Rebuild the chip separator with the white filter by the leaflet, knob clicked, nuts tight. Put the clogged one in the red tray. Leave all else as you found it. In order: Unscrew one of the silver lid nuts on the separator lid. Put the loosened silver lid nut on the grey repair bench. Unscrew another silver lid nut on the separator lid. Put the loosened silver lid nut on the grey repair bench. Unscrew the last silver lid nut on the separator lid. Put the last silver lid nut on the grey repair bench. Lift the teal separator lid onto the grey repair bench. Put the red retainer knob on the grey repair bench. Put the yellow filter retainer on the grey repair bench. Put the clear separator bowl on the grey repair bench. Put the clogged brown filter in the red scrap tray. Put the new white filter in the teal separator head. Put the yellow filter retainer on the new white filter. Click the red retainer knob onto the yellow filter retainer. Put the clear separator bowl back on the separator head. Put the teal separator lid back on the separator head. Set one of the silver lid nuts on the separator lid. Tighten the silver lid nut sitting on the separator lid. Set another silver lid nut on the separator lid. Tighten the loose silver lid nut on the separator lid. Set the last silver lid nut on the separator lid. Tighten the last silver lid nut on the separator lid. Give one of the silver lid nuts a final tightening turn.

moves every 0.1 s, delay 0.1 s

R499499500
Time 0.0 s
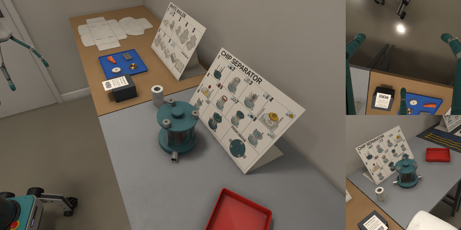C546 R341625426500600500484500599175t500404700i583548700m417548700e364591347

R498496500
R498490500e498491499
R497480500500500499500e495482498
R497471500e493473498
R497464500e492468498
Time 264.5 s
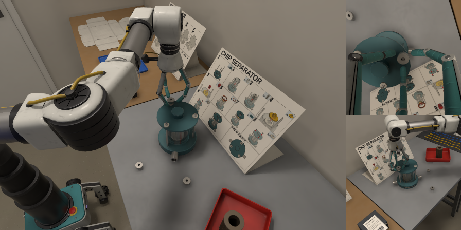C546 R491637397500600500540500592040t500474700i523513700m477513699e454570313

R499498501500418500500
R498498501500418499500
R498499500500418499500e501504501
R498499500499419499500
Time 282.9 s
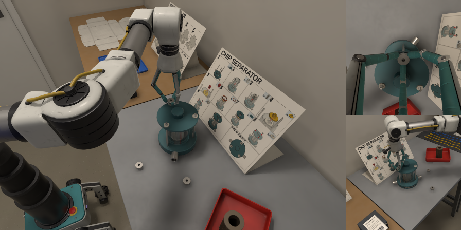C546 R491637397500600500596500472022t500483698i515509699m484508698e454568313

R499498500500583500500i477488491m522488491e499494500
R499498500500583500500
R499498500500579499500
R499498500500558499500
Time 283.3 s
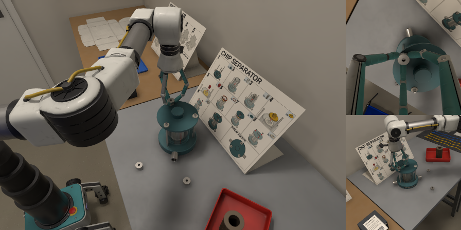C546 R491637397500600500539500408022t500484698i515509699m484509698e454567313

R499498500500534499500
Rt500513496i480490492m518490493
Rt500510497i484492494m515492494
hold
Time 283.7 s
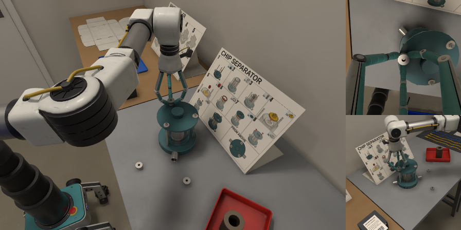C546 R491637397500600500510500401022t500483698i515509699m484509699e454566313

hold
R498498500500499500500t500508498i488494496m512494496
R498498500500498500500t500503499i496498499m504498499
R498498500500496500500t500499500i501500500m499500500e500498501
R499498500500491500500t500499500i501501500m499501500e500497502
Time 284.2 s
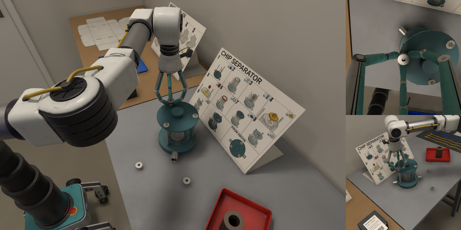C546 R491637397500600500513500401025t500481699i517509699m482509699e454566313

R499498500500472500500t500499500i501501500m498501500
R498499501500449500500t500498500i502501500m498501500
R498499501500431500500t500495500i505503500m496503500
R498499500500422500500t500494500i505503500e501507501
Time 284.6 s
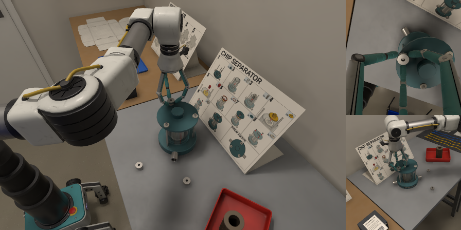C546 R491637397500600500561500421033t500477699i520511699m479512699e454567313

R498499500500419500500
R498499501500418500500e501503501
R498499501500418500500
R499499501500418500500
